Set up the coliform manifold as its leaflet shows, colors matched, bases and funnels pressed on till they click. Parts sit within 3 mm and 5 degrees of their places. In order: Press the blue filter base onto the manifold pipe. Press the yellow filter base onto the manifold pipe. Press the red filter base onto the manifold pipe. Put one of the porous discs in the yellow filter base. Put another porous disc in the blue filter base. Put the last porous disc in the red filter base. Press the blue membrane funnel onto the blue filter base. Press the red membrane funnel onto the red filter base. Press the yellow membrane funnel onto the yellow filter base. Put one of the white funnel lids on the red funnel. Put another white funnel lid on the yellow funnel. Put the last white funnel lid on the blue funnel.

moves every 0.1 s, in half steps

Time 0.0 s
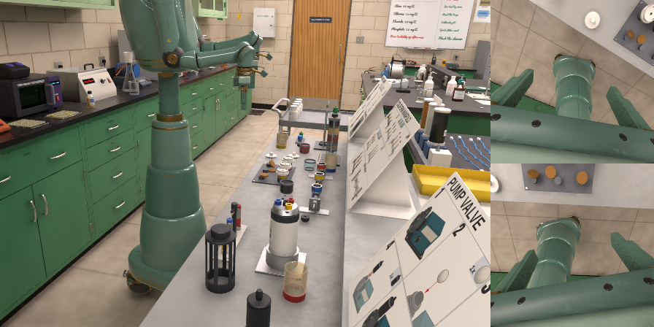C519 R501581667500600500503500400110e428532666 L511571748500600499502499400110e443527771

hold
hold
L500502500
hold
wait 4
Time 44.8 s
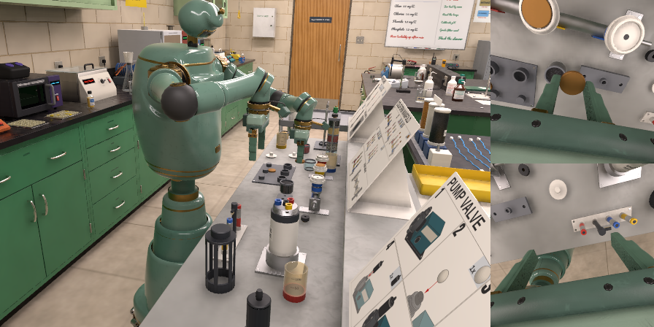C519 R511593542500600500475500403110e461544491 L558621609499600501475501403036e539577681

L561472418
L559472421
L548478433
L536484450
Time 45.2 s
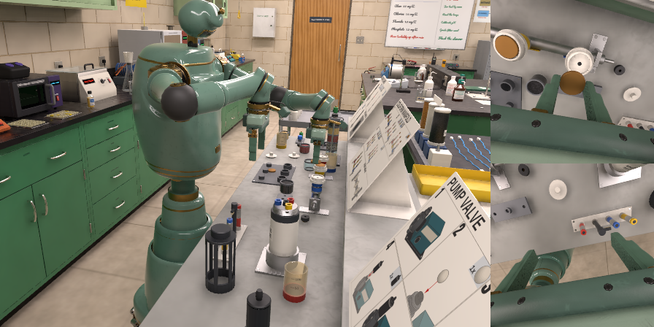C519 R511593542500600500475500403110e461544491 L569615593499600501475501403036e539569660

L521490473
hold
hold
hold
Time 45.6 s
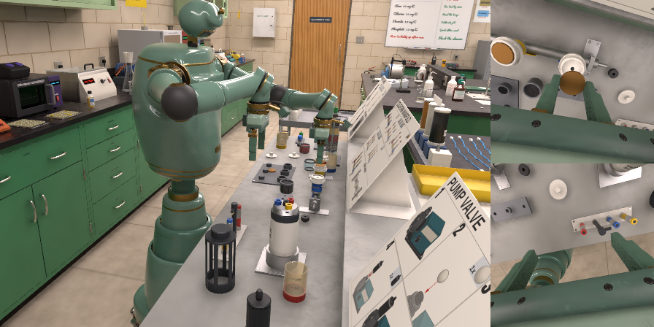C519 R511593542500600500475500403110e461544491 L571615591500600500475500403036e538567655

hold
hold
L500522500
L499544502
L499552502
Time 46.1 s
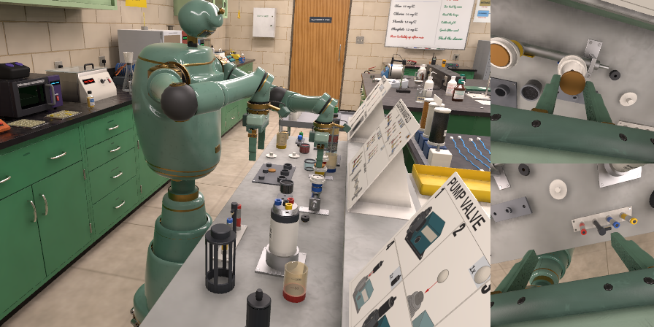C519 R511593542500600500475500403110e461544491 L571620591500600500475500403036e537569655

L499548502
L499538502
L500526500498500499515
L500514500
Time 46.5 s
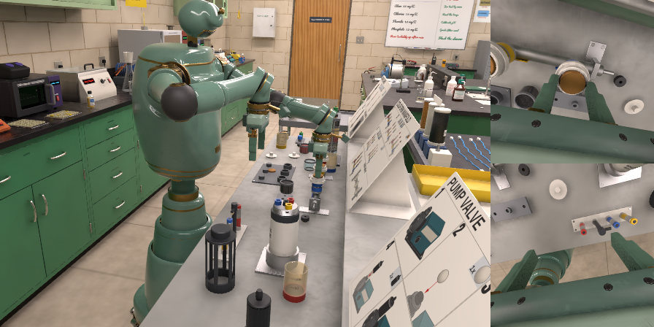C519 R511593542500600500475500403110e461544491 L571628591500600500475500403051e535573654

hold
hold
hold
hold
L498472503500498500500
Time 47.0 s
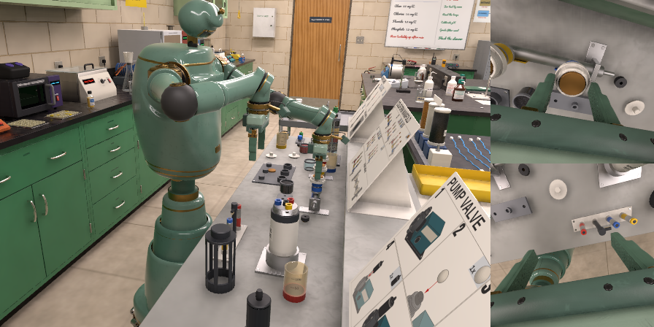C519 R511593542500600500475500403110e461544491 L571629591500600500475500403051e535574654

L495450511500496500500
L483460542500494500500
L468484576500492500500
L461506595502492501500
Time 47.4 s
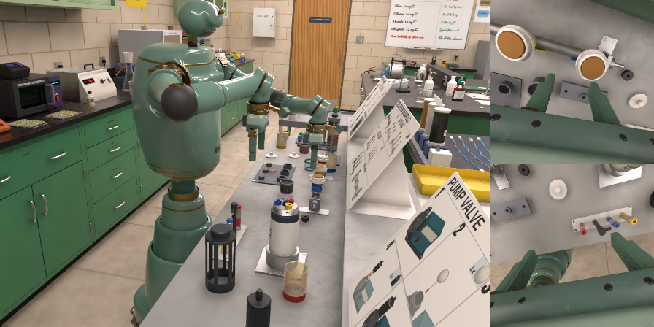C519 R511593542500600500475500403110e461544491 L566622602501600499480499402051e538574667

L459522599502494501500
L457528597500494503500e490530606
L457528597502492504500e482526600
L458528600503492502500e478520600
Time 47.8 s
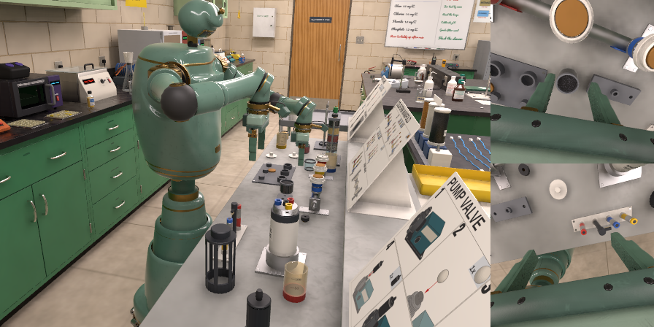C519 R511593542500600500475500403110e461544491 L558628623501600499486500401051e537581690

L458528600502492501500e471516600
L457528597502492501500e463512599
L457526597500492503500e459506596
L459526599500494503500e453502594
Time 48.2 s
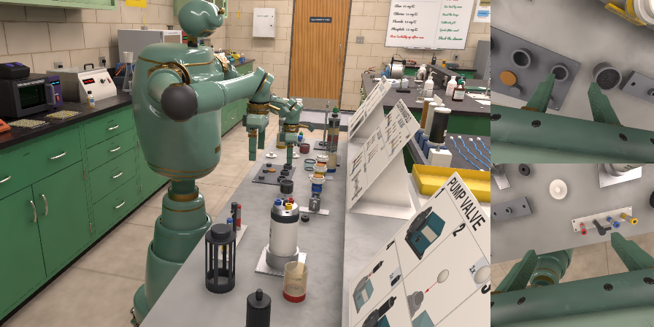C519 R511593542500600500475500403110e461544491 L549634645501600499491499400051e529583712

L458528600502494501500
L459528599502492501500
L457528597502492501500
L459526596502492501500
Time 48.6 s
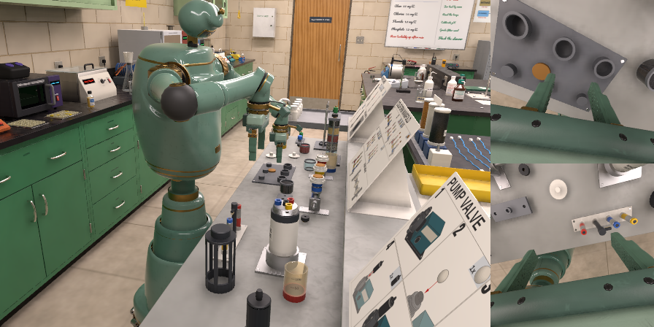C519 R511593542500600500475500403110e461544491 L540640666501600500497500400051e516581732

L462528591502494501503
L472538566500494500500
L484544540500494500500
L493530520
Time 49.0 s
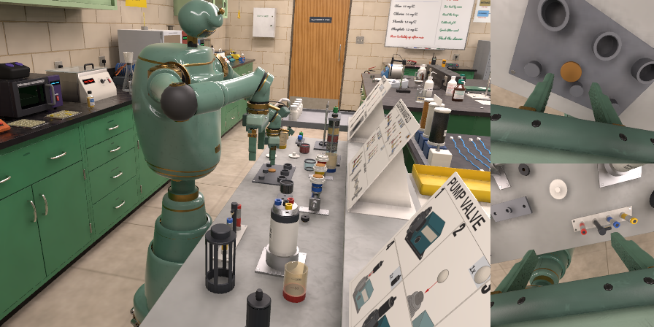C519 R511593542500600500475500403110e461544491 L535648679500600500501500400054e506576743

hold
hold
hold
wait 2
L500518500
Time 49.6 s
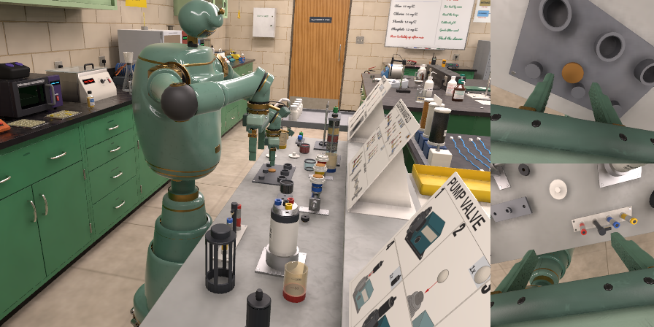C519 R511593542500600500475500403110e461544491 L535649679500600500501500400054e506576743

L503538500
L502540501
L502532501
L500518500
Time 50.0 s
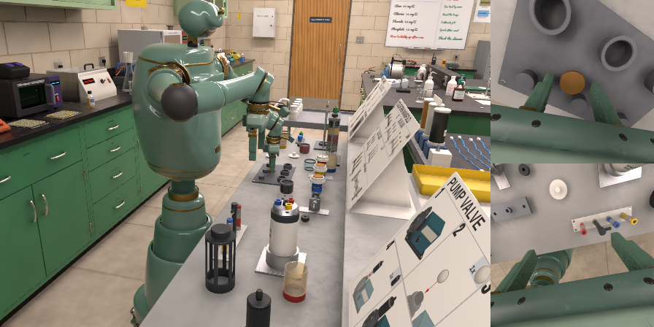C519 R511593542500600500475500403110e461544491 L535657679500600500501500400054e505580741

hold
hold
L500500500500500500460
L500500500500500500460
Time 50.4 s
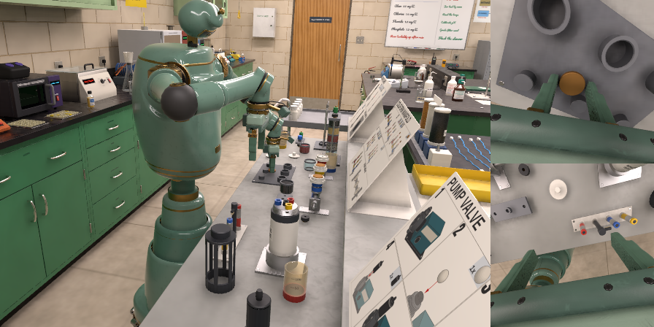C519 R511593542500600500475500403110e461544491 L535657679500600500501500400037e505580741

L500498500500500500460
L499498502500500500490
L500494500500500500490
L500476500500500500490
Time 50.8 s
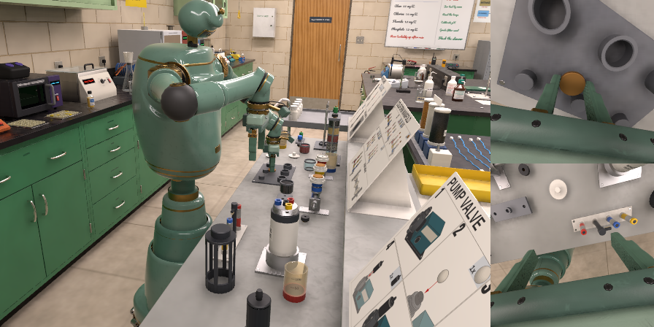C519 R511593542500600500475500403110e461544491 L535656679500600500501500400036e505580741

L501452498500502500500
L510428493500506500500
L524418487500510500500
L545424478500510500500
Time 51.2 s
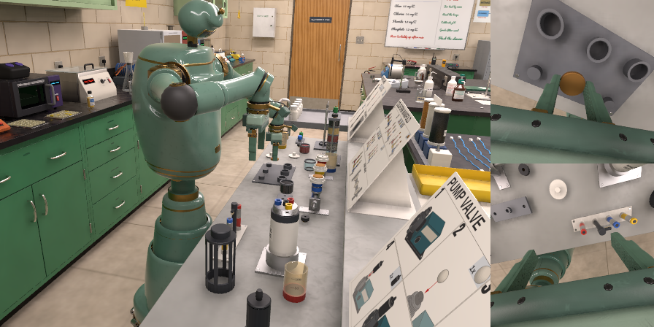C519 R511593542500600500475500403110e461544491 L539641677501600500496500400036e508575743

L564436469500510500500
L574448465502510501500
L580456461500510500500
L582460460500510500500
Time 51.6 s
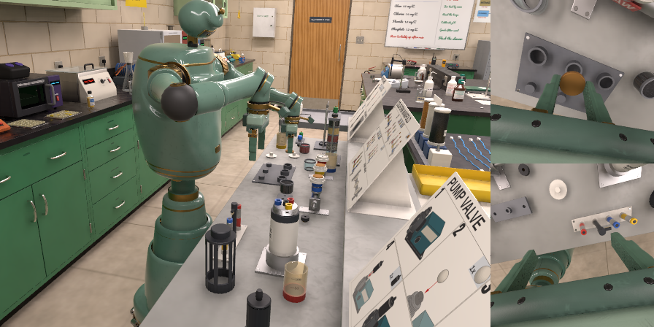C519 R511593542500600500475500403110e461544491 L556630669500600500489500401036e519575734

L582460460500510500500
L582460460500510497500
L580460461500510497500
L580460461500510497500e543492433
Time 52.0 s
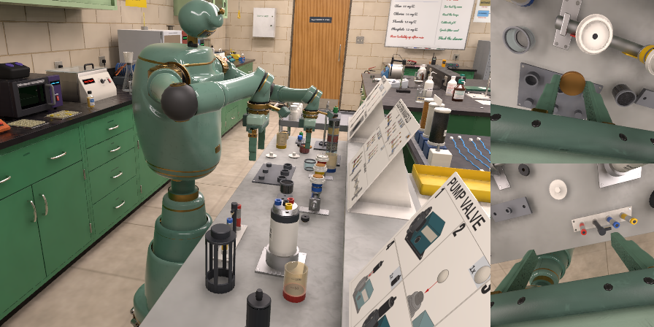C519 R511593542500600500475500403110e461544491 L574621660500600500481500402036e530573721

L578462463500510497500e540490430
L566468469500508497500e533488440
L549476476501506498500
L527486487
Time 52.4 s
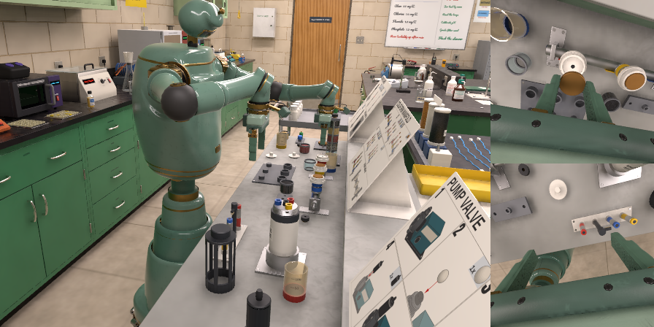C519 R511593542500600500475500403110e461544491 L587615654500600500475500403036e537571707

hold
hold
hold
hold
hold
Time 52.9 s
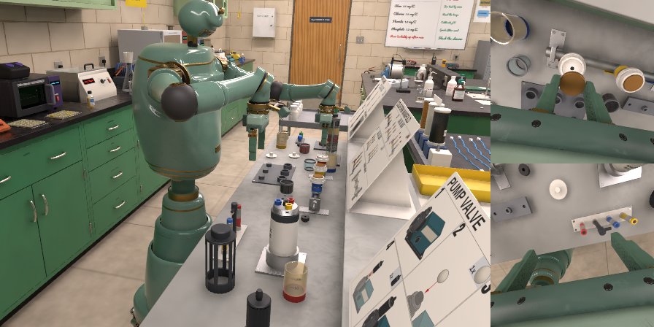C519 R511593542500600500475500403110e461544491 L587615654501600500475501403036e538570706

L499522502
L500544503
L502552501
L500548500
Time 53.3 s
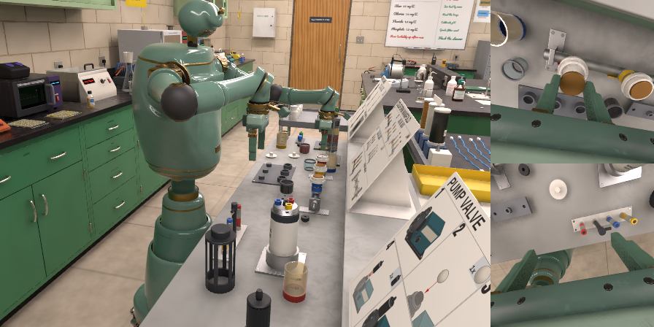C519 R511593542500600500475500403110e461544491 L587623654500600500475500403036e536574705

L497538500
L497526500498500499515
L500514500
L500504500
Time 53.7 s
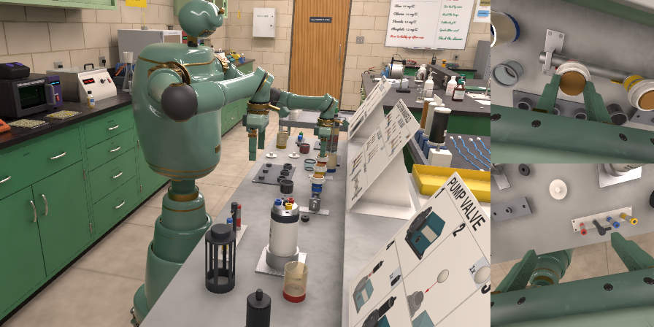C519 R511593542500600500475500403110e461544491 L587629654500600500475500403036e535578705

hold
hold
hold
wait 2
L500472503501494496500
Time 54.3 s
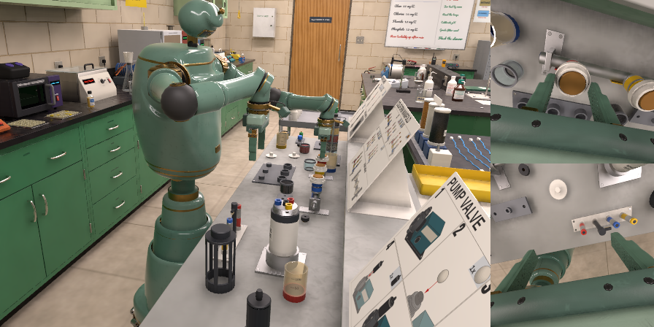C519 R511593542500600500475500403110e461544491 L587629654501600500475500403051e535578705

L504448505501486491500
L507444515502478487500
L511456525503472482508
L518472540502468480500
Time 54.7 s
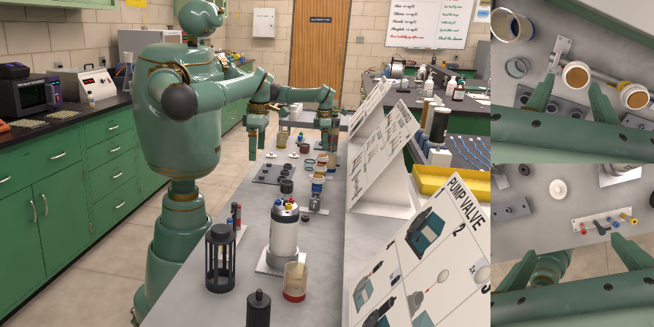C519 R511593542500600500475500403110e461544491 L589619657511599502491503400059e535573710

L522494552502468480507
L525512565504468481500
L526524573504468481507
L529530577503468478500
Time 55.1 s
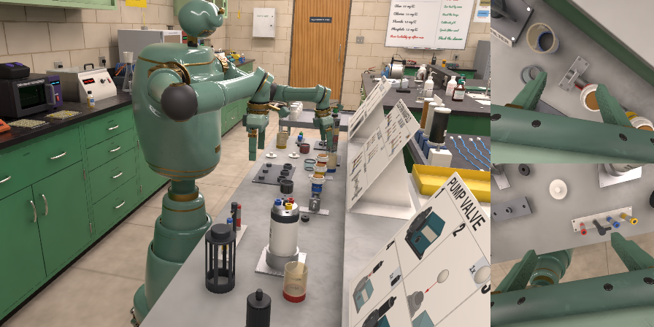C519 R511593542500600500475500403110e461544491 L595620671524597509516505401073e531573718

L527532576503468478505
L524538566502468480500
L519546553502470480500
L513552534504472481500
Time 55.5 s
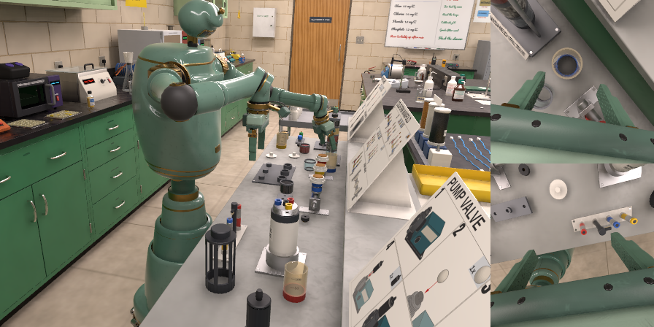C519 R511593542500600500475500403110e461544491 L600629685535592518540502408078e526576723

L508552520503474482500
L501534508503486490500
L499512502501496496500
hold
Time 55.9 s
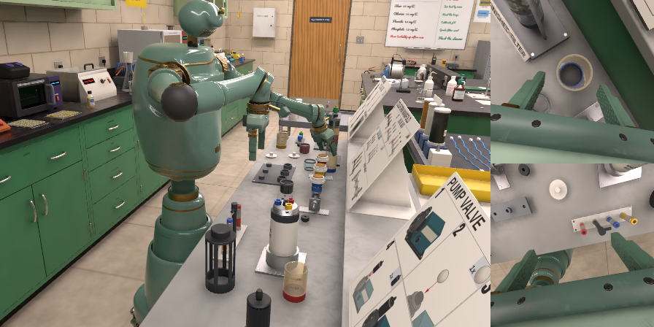C519 R511593542500600500475500403110e461544491 L601636688540588524551500414078e525580723

hold
L509520501
L520542507
L522550511
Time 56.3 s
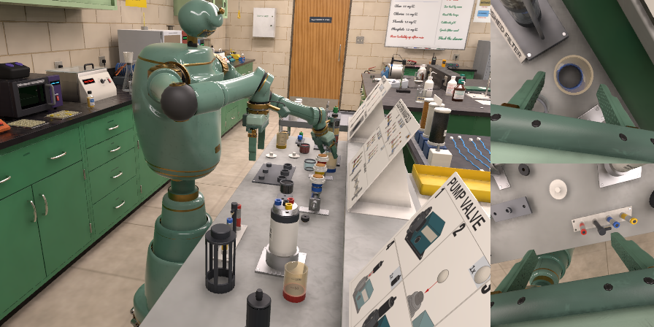C519 R511593542500600500475500403110e461544491 L603641688540588524551500414078e525582720

L521544512
L511526508
hold
hold
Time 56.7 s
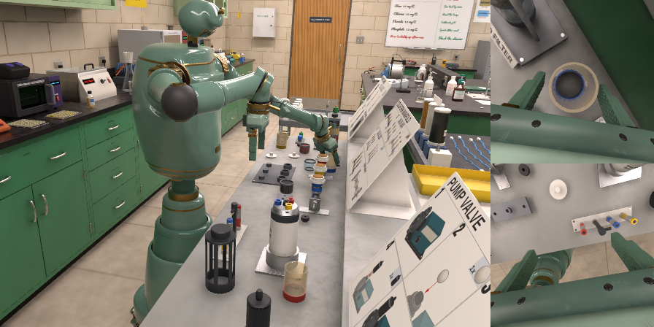C519 R511593542500600500475500403110e461544491 L606647690540588524551500414078e526584718

L500498500500500500460
L500500500500500500460
L500500500500500500460
L500500500500500500490
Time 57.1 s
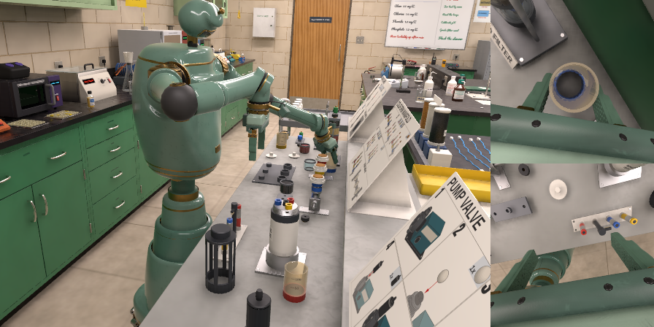C519 R511593542500600500475500403110e461544491 L606647690540588524551500414056e526584718

L500494500500500500490
L495472497500502500490
L491446496501504498500
L490420493500510500500
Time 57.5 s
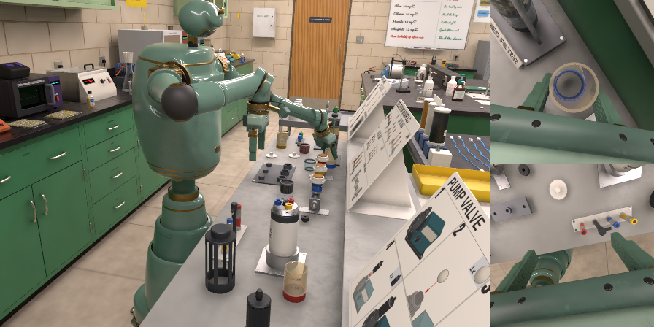C519 R511593542500600500475500403110e461544491 L605640689541588523549500413056e525582720

L490402490500516500500
L487394483500518500500
L483396473502520501500
L479406453500522503500
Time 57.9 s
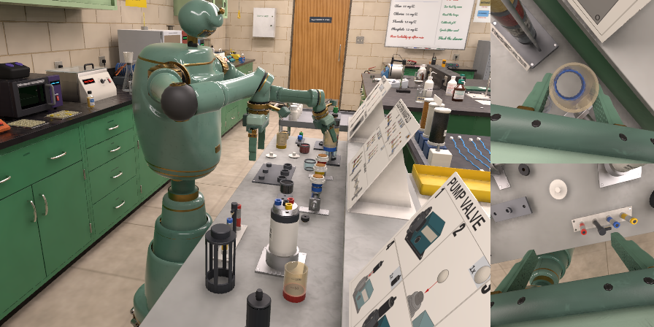C519 R511593542500600500475500403110e461544491 L602617684544588517535500406056e526575726

L475418435499524502500
L470440417500522500500
L467458405500522500500
L467478398502522501500
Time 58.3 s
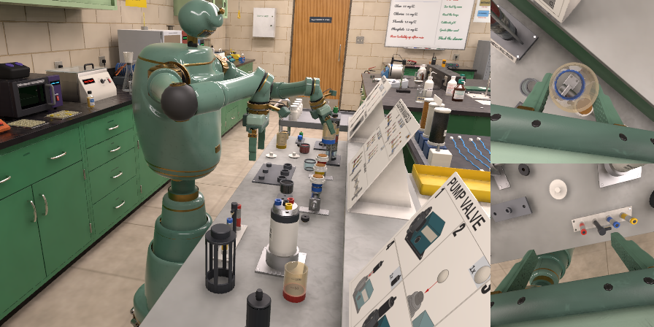C519 R511593542500600500475500403110e461544491 L595606666547588509519500402056e530572722

L467492395500520500500
L468500394500518500500
L467504395499518502500
L467504398499518502500
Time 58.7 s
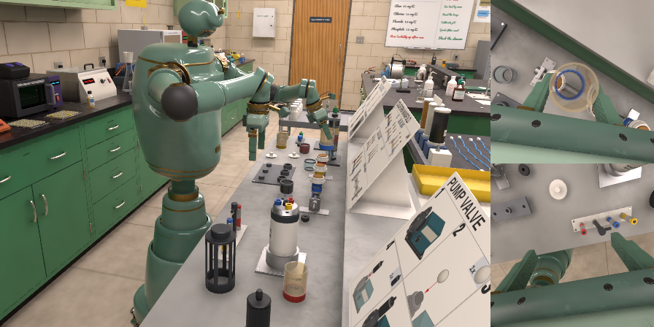C519 R511593542500600500475500403110e461544491 L588606643547588503505500400056e535574709

L467504395500518500500
L467502395498516499500
L465502394498518499500
L467502395500518500500
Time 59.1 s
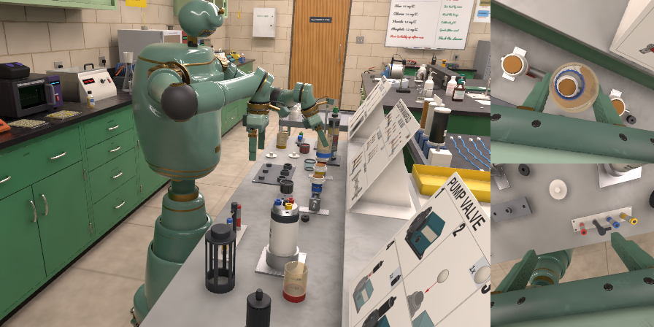C519 R511593542500600500475500403110e461544491 L581607619547588497492500400056e539576692

L466504397500518500500
L466504397498518499500
L468502401498518499500
L473502414497516500500
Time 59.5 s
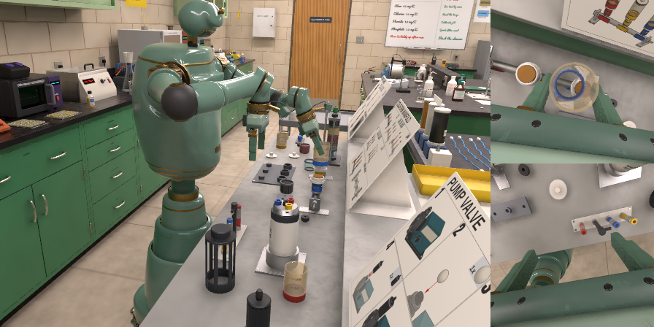C519 R511593542500600500475500403110e461544491 L574608597546588491479501402056e539576674

L479500436497512500500
L487500463
L495500489500502500500
hold
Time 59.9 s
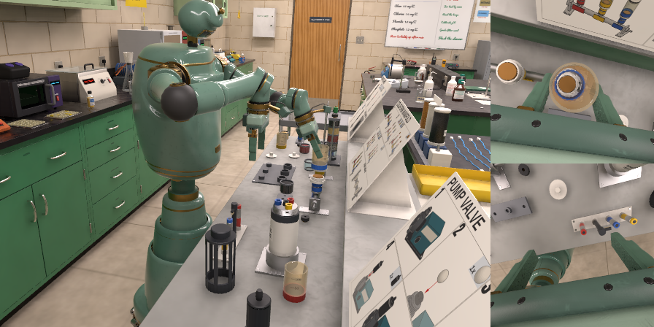C519 R511593542500600500475500403110e461544491 L572608590545588488475500403056e538576667

hold
L499498502
L499498502
L500506503
L500518503
L499526502
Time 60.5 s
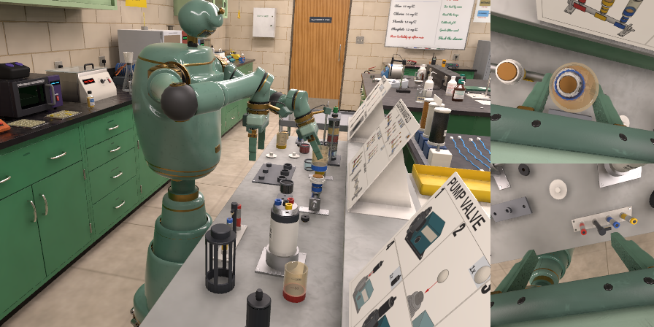C519 R511593542500600500475500403110e461544491 L572610591545589488475500403056e537577668

L500528500
L500528500
L499526502
L499524502
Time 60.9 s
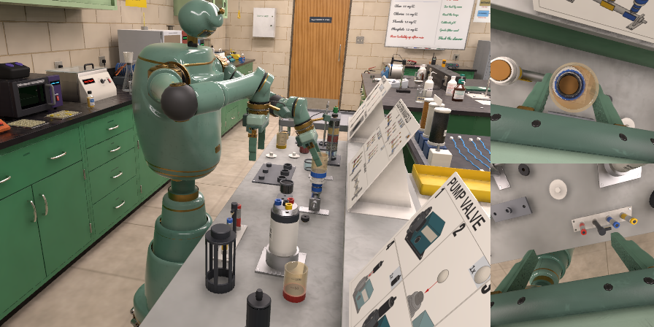C519 R511593542500600500475500403110e461544491 L572616591545588488475500403056e536580668

L499524502
L499528502
L500526500
L500522500
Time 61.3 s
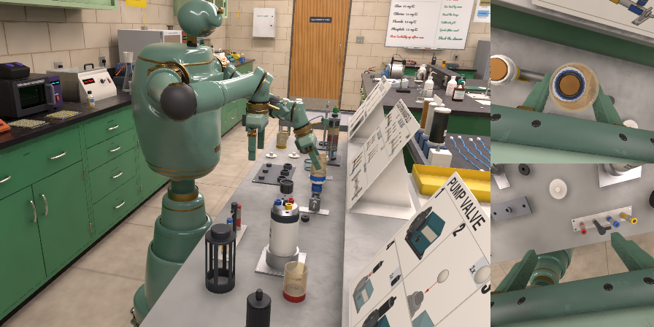C519 R511593542500600500475500403110e461544491 L571619591546588488475500403056e535581669

L502504501
L502496501
L500494500500500500500
hold
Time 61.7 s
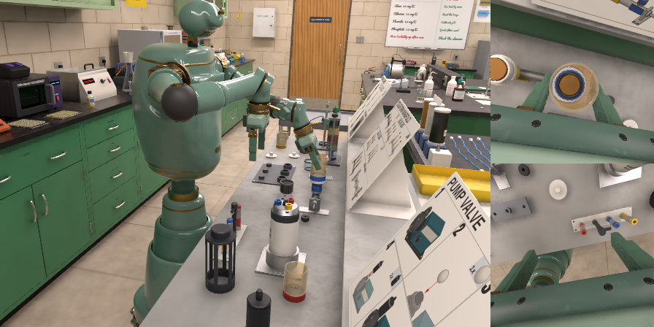C519 R511593542500600500475500403110e461544491 L572619591546588488475500403056e535581669

hold
hold
L500494500500500500519
hold
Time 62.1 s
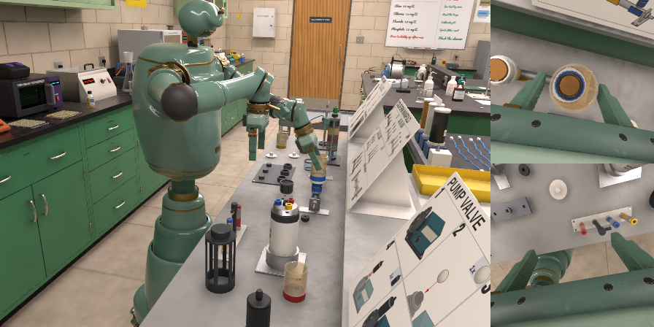C519 R511593542500600500475500403110e461544491 L572619591546588488475500403075e535581668

hold
hold
L499486502
L499462502
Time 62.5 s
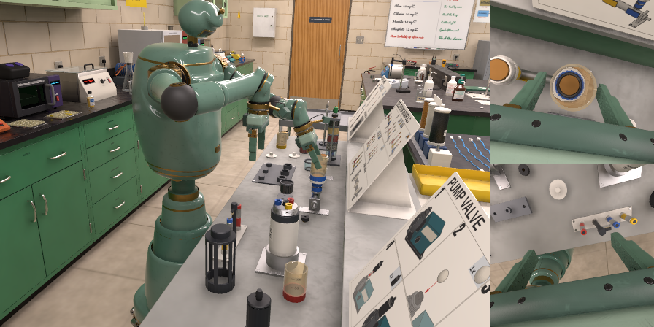C519 R511593542500600500475500403110e461544491 L572616591546588488475500403075e536581668

L499450502501500506500
L497456500506500516500
L494462501507500527500
L492468501508500533500
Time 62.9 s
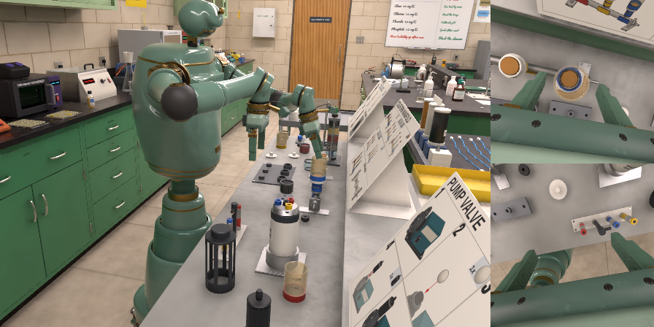C519 R511593542500600500475500403110e461544491 L571607591532594492475500403075e538574665

L490472503509500536500
L490476503509500536500
L494474501508500533503
L500470500508498530500
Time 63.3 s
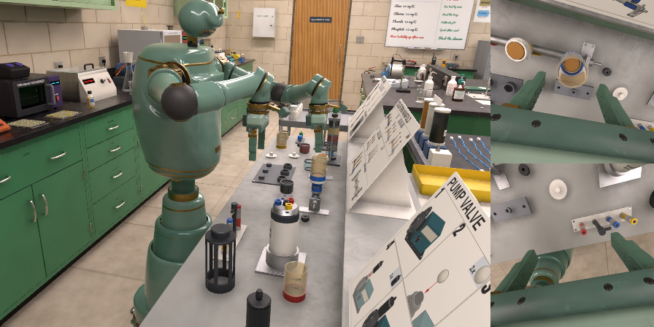C519 R511593542500600500475500403110e461544491 L570602591507600498475500403078e539565659

L501474498505498521500
L500486500501500508500
hold
hold
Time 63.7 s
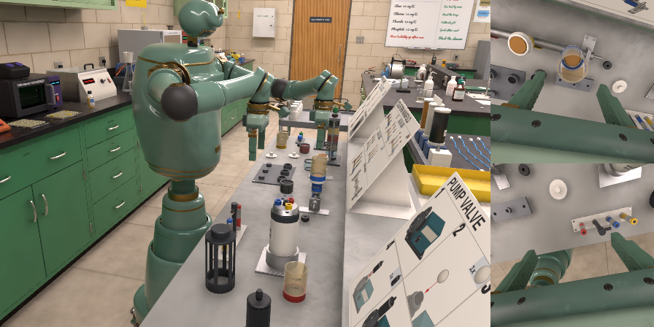C519 R511593542500600500475500403110e461544491 L570599591500600500475500403078e539561655

hold
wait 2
B500499500
B500496500
B500491500
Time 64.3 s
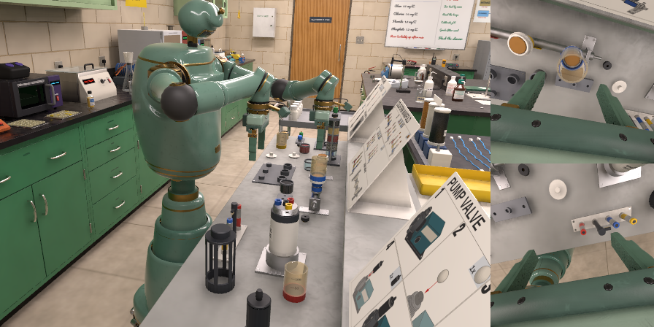C519 R511593541500600500475500403110e461544490 L570599591500600500475500403078e539561655

B500486500
B500482500
L498498499 B500478500
B501474499
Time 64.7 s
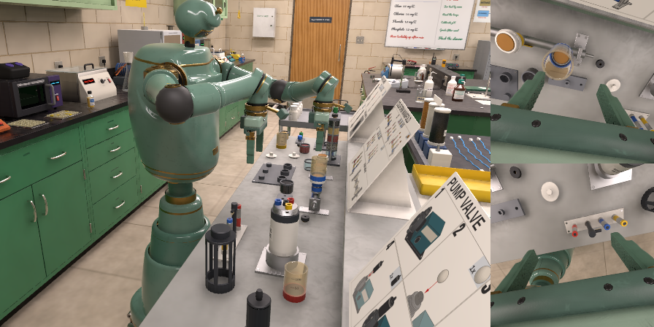C519 R509593534500600500475500403110e459544483 L568599583500600500475500403078e537561647

B501470499
B500466500
B500462500
B500459499
